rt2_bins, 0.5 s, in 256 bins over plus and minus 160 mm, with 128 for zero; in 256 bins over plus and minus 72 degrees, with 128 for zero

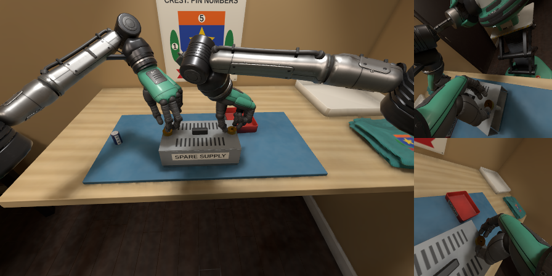R 533 -92 106, 0 -1 -100, 49 -87 1, 26, tips 15 28 123, 24 69 125, 6 70 125, -10 40 65, -21 39 59. L 532 87 122, 1 -1 -100, 69 72 0, 25, tips 15 -29 123, 23 -68 125, 6 -70 124, -10 -40 65, -21 -40 59. Base. Head -3 33. Camera 150 -4 393, 76 -4 -65, -5 -100 1

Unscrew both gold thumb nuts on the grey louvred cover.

0 128 128 124 128 128 128 161 128 128 128 128 128 128 128 128 128 128 128 128 128 128 128 128 128 111 128 128 106 163 128 128 128 128 128 128 128 128 128 128 128 128 128 128 128 128 128 128 128 128
